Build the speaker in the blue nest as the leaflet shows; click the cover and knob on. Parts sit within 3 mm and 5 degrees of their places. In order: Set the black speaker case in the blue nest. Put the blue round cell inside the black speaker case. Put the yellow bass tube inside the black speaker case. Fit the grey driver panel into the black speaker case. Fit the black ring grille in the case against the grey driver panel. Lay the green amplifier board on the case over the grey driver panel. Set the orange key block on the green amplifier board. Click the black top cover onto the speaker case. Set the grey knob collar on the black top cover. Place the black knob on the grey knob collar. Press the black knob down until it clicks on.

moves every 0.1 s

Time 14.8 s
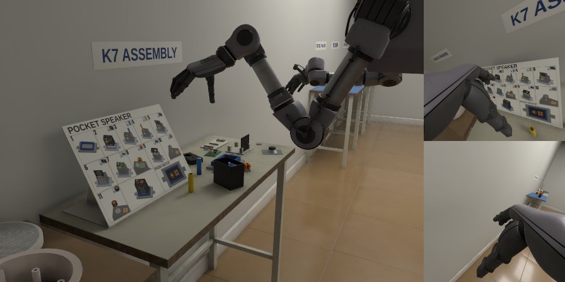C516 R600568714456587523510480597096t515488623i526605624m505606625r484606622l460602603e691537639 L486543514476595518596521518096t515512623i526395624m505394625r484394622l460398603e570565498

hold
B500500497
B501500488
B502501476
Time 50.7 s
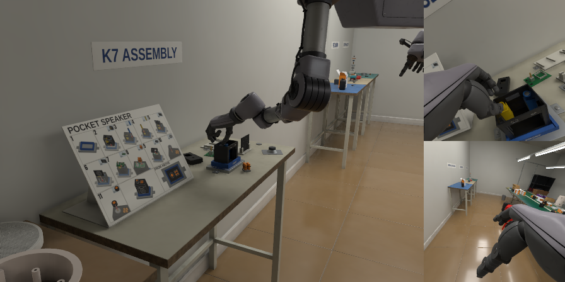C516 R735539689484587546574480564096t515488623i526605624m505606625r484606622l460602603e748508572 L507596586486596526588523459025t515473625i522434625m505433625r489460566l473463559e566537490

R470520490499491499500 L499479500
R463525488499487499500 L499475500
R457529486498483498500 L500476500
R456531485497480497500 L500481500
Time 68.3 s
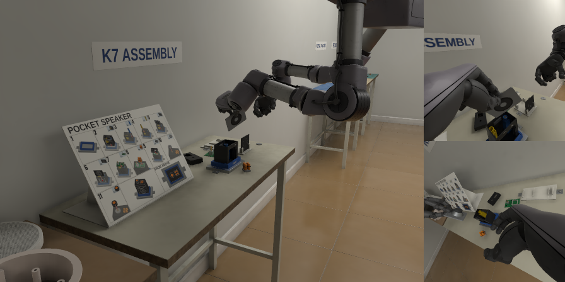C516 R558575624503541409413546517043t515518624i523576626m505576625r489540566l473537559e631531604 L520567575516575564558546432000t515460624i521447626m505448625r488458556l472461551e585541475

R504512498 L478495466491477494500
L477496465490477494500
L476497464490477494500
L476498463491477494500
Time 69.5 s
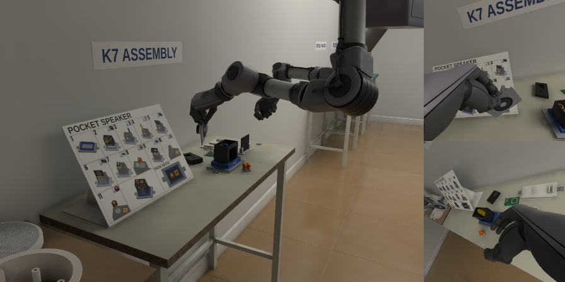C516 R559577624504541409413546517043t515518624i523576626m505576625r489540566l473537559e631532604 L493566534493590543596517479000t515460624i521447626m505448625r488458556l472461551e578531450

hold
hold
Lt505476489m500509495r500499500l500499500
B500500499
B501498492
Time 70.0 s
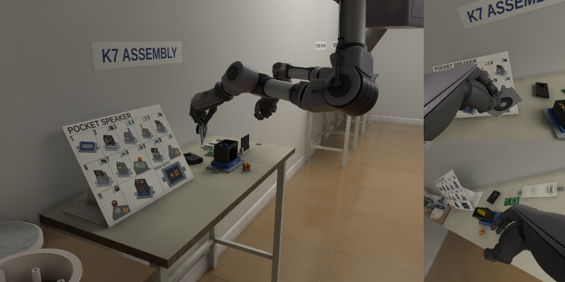C516 R559577624503541409413546517043t515518624i523576626m505576625r489540566l473537559e631532604 L493566534493590542596517479000t515460624i521447626m505448625r488457556l472460551e578531450

B503494480
B506489465
B508485451
B510482439
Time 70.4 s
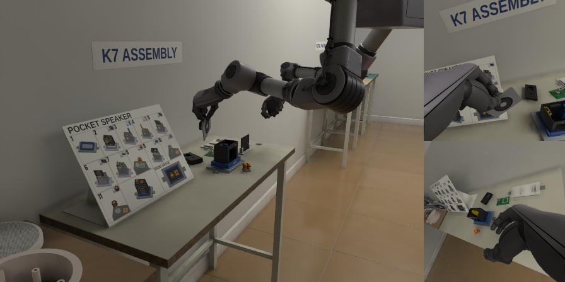C516 R569577634495541409415546525043t515518624i523576626m505576625r489540566l473537559e640532608 L496566551497590543594517470000t515460624i521447626m505448625r488457556l472460551e572531460

B511480432
B511478427
B511478426
B511478426
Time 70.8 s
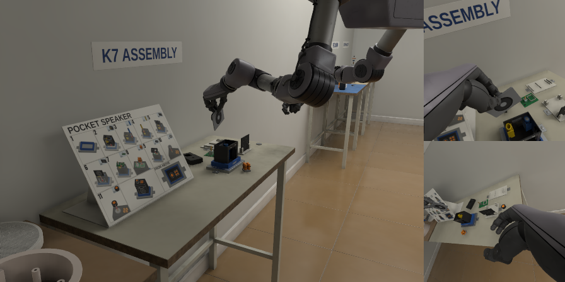C516 R596577654476541412422546542043t515518624i523576626m505576625r489540566l473537559e660532614 L507566588506590542586517452000t515460624i521447626m505448625r488457556l472460551e563531483

B511479429
B510482438
L500500499 B508485449
B506489462
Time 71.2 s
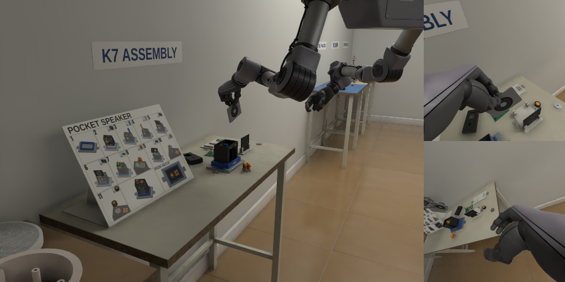C516 R623577667460541418431546556043t515518624i523576626m505576625r489540566l473537559e678532616 L523566619514590541576517437000t515460624i521447626m505448625r488457556l472460551e559531505

B503493476
hold
hold
hold
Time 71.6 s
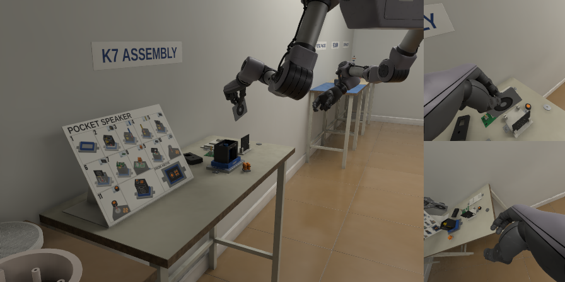C516 R630577669457541420434546559043t515518624i523576626m505576625r489540566l473537559e682532615 L528566625516590540573517433000t515460624i521447626m505448625r488457556l472460551e558531510

hold
hold
hold
L499500498
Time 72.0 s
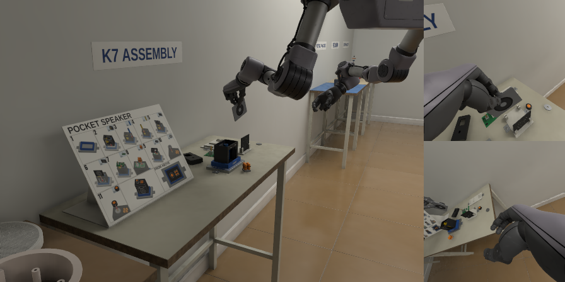C516 R629577669457541420433546559043t515518624i523576626m505576625r489540566l473537559e682532615 L528566625516590540573517434000t515460624i521447626m505448625r488457556l472460551e558531510

L497502490498499501500
L495505479496498502500
L492505466492497504500
L489504457489496506500
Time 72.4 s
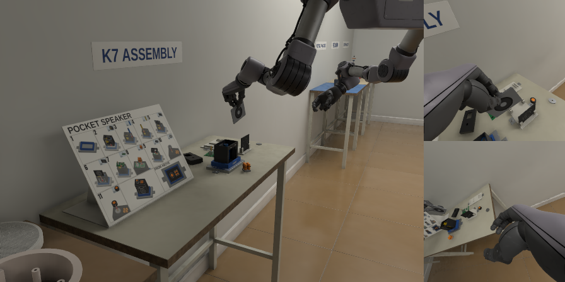C516 R630577669457541420433546559043t515518624i523576626m505576625r489540566l473537559e682532615 L525568617512593535574515434000t515460624i521447626m505448625r488457556l472460551e555526503

L487504452485495507500
L488508451483494508500
L490516458484494508500
L492523467487494507500
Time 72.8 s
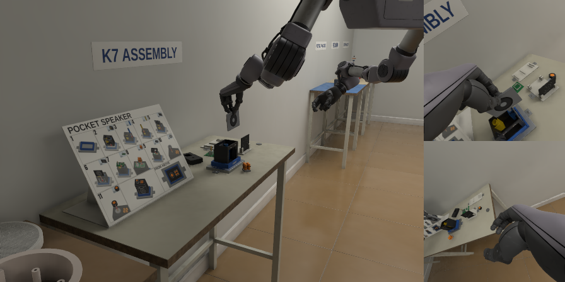C516 R629577669457541420433546559043t515518624i523576626m505576625r489540566l473537559e682532615 L520572596499599514578509438000t515460624i521447626m505448625r488457556l472460551e549515493

L495526479491496504500i499517493m500508496
L498524489494498502500
L499514496
hold
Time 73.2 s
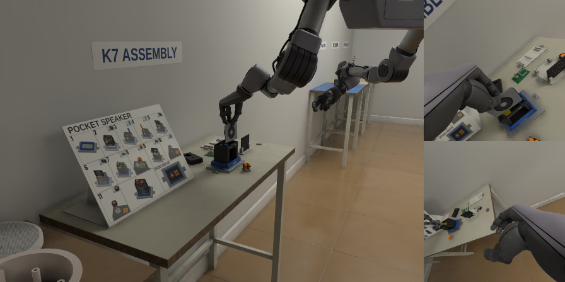C516 R630577669457541420433546559043t515518624i523576626m505576625r489540566l473537559e682532615 L519581590495600504580507440000t515460624i521447626m505448625r488457556l472460551e557520493

hold
hold
L500500500501497502500
L500501500502495503500
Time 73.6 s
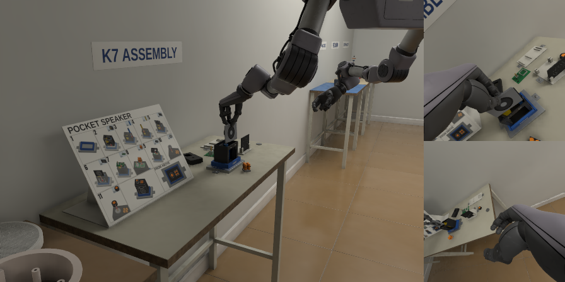C516 R629577669457541420433546559043t515518624i523576626m505576625r489540566l473537559e682532615 L518581590494600505581508441000t515460624i521447626m505448625r488457556l472460551e558520493

L501502499503495503500
L500502499503496503500
L500502499502496502500
L500503500501497501500
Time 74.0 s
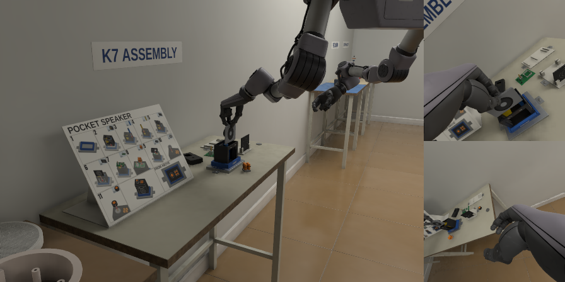C516 R629577669457541420433546559043t515518624i523576626m505576625r489540566l473537559e682532615 L518582589490599508584513447000t515460624i521447626m505448625r488457556l472460551e563523494

L500506500
L499508500
L500509500
L500508500
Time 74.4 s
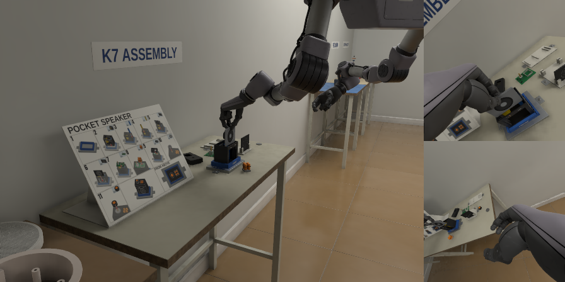C516 R629577669457541420433546559043t515518624i523576626m505576625r489540566l473537559e682532615 L518585589489599508585514448000t515460624i521447626m505448625r488457556l472460551e565524495

L500508500
L500508500
L500510500
L500512500
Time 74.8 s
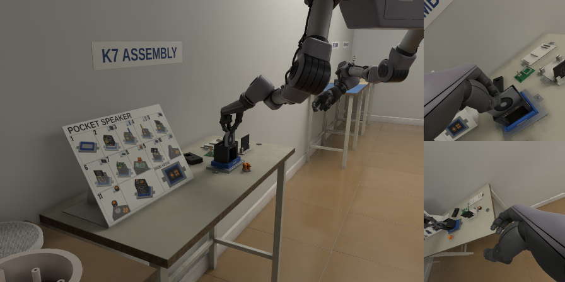C516 R629577669457541420433546559043t515518624i523576626m505576625r489540566l473537559e682532615 L518589589489599508585513448000t515460624i521447626m505448625r488457556l472460551e567526496

L500514500
L500515500
L500513500
L500509500
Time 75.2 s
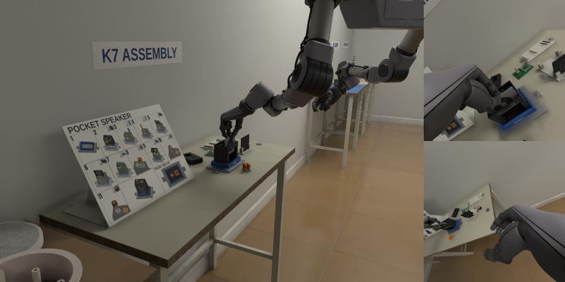C516 R629577669457541420433546559043t515518624i523576626m505576625r489540566l473537559e682532615 L518594589489599508585513448000t515460624i521447626m505448625r488457556l472460551e569528498

L500507500
L500507500
hold
hold
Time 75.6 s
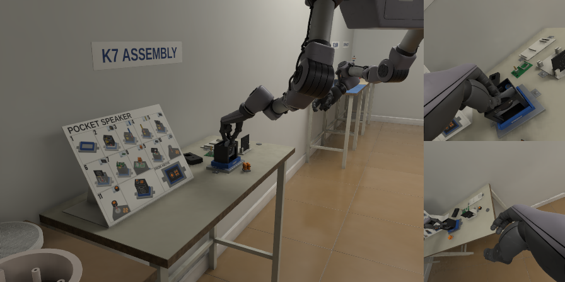C516 R629577669457541420433546559043t515518624i523576626m505576625r489540566l473537559e682532615 L518597589489599508585513448000t515460624i521447626m505448625r488457556l472460551e570529499

hold
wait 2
Lt502488496i499509497m500504498
Lt501500500i500501500m500501500
Lt500501500i500499500m500499500
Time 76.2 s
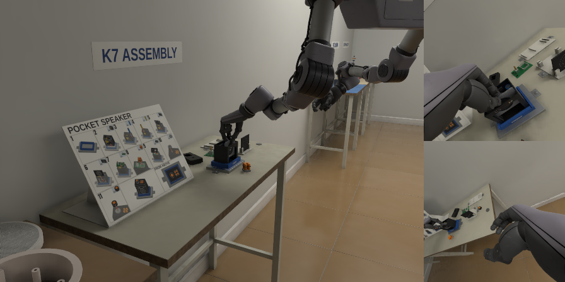C516 R629577669457541420433546559043t515518624i523576626m505576625r489540566l473537559e682532615 L518597589489599508585513448000t515462625i521447626m505447625r488457556l472460551e570529499

hold
Lt500500499i500499500m500499500
Li500496500m500498500
Lt500503499i501491500m500495500
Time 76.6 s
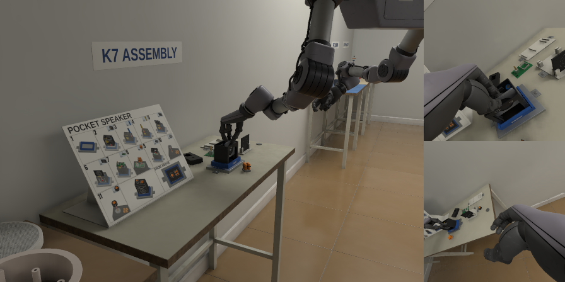C516 R629577669457541420433546559043t515518624i523576626m505576625r489540566l473537559e682532615 L518597589489599508585513448002t515464624i521447626m505445625r488457556l472460551e570529499

Lt500507500i502482499m500492500r500502504l500501504
Lt500509500i501486498m500491500r500503506
Lt500505500i501494499m500494500r500503507l500501505
Lt500501500i500501500r500501506l500501504
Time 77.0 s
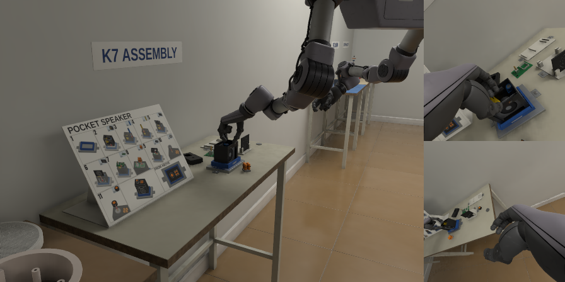C516 R629577669457541420433546559043t515518624i523576626m505576625r489540566l473537559e682532615 L518597589489599508585513448022t515471624i522433625m505436625r489460563l473461556e570529499

Li500503500l500501504
L500497500
L500490500l500501501
L501484505501500499500r500500501
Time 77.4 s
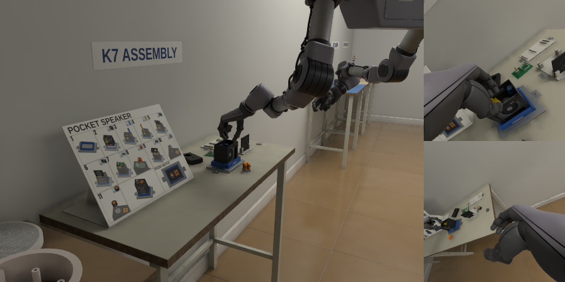C516 R629577669457541420433546559043t515518624i523576626m505576625r489540566l473537559e682532615 L518594589489599508585513448020t515471624i522435625m505436625r489460565l473462559e570528498

L505483514503501498500
L510486526505502497500
L515491536506502496500
L518495544506503495500
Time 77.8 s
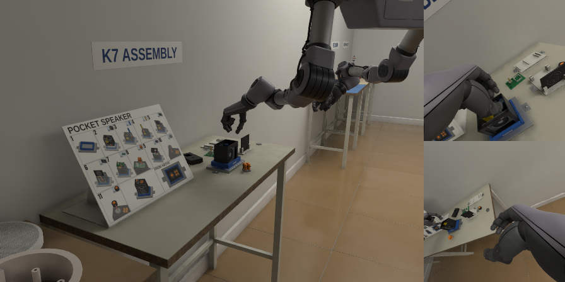C516 R629578669457541420433546559043t515518624i523576626m505576625r489540566l473537559e682532615 L523589602494599515584513447020t515471624i522435625m505436625r489460566l473463559e572531503

L520499551507503494500
L520504552508503494500
L520509552508503495500
L519514546507503495500
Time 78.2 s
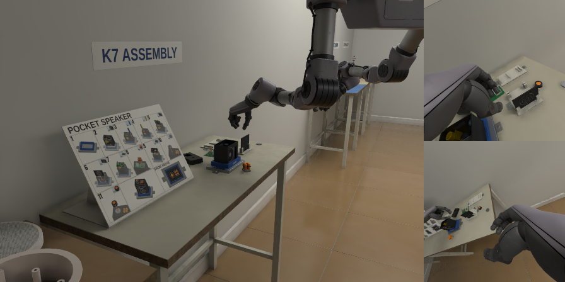C516 R629577669457541420433546559043t515518624i523576626m505576625r489540566l473537559e682532615 L532592624503597526582512445020t515471624i522435625m505436625r489460566l473463559e582540521

L516517540506503495500
L511518529505502497500
L507518519503501498500
L504514510502500498500
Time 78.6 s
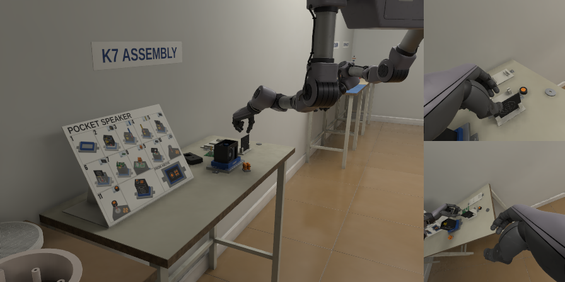C516 R630577669457541420433546559043t515518624i523576626m505576625r489540566l473537559e682532615 L536599635508595531581512443020t515471624i522435625m505436625r489460566l473463559e586542533

L501507504
hold
hold
hold
L501507502500501500500
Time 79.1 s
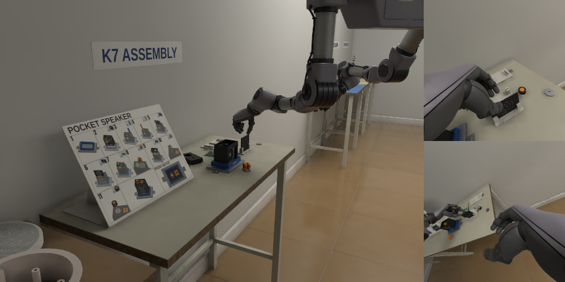C516 R629577669457541420433546559043t515518624i523576626m505576625r489540566l473537559e682532615 L537600636509594532582512443020t515471624i522435625m505436625r489460566l473463559e586543534

L503514504
L503516505
L502515505
L501509503500500501500
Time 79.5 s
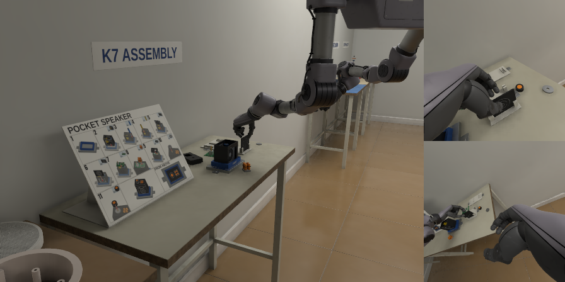C516 R630577669457541420433546559043t515518624i523576626m505576625r489540566l473537559e682532615 L537606638509594532581512443020t515471624i522435625m505436625r489460566l473463559e586543537

L501503501
L500500500500500500500
hold
hold
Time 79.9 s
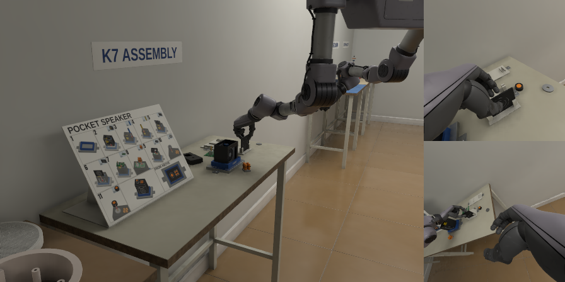C516 R629577669457541420433546559043t515518624i523576626m505576625r489540566l473537559e682532615 L538607638508594532581512443020t515471624i522435625m505436625r489460566l473463559e586543537

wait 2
Lt500498500i500503500m500503500
Lt500496500i500504500m500505500
Li500504500
Lt500497500i500504500m500505500
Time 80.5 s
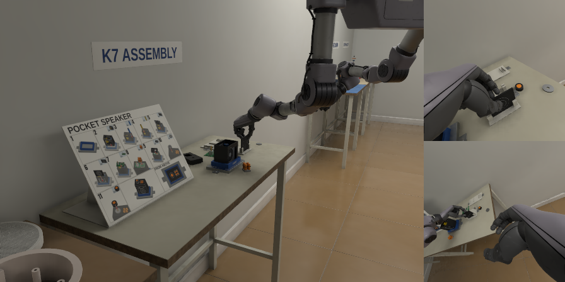C516 R629577669457541420433546559043t515518624i523576626m505576625r489540566l473537559e682532615 L538607638508594532581512443012t515467624i522439625m505440625r489460566l473463559e586543537

Lt500497500i500504500m500505500
Lt500497500i500504500m500505500
Lt500497500i500505500m500505500
Lt500497500i500505500m500505500
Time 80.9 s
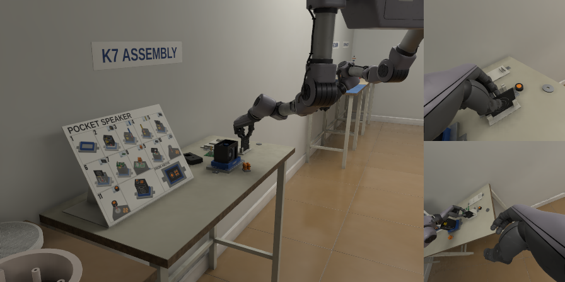C516 R629577669457541420433546559043t515518624i523576626m505576625r489540566l473537559e682532615 L538607638508594532581512443003t515464624i521445625m505447625r489460566l473463559e586543537

Lt500496500i500505500
Li500504500
Lt501493498i500503498m500503498r500500499
Lt502485494i499507496m500507496r500500497l500500498
